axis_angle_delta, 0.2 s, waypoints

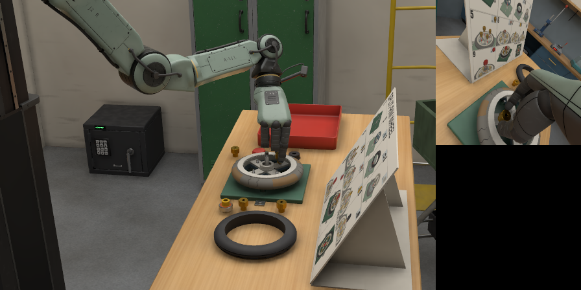R 451 389 74, 0 0 -100, 47 -88 0, 14, tips 19 33 149, 21 79 150, 8 53 90, -13 48 80. Camera 1049 -1081 804, -42 81 -41, 89 45 -5

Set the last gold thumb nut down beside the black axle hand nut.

position: 0.1 0.2 0.0; rotation: -0.49 0.15 0.86 0.4; gripper: 1.2; thumb: 0.0 0.2 0.0; index: 0.0 -0.3 0.0; middle: 0.0 -0.1 -0.1; ring: 0.0 0.0 0.0
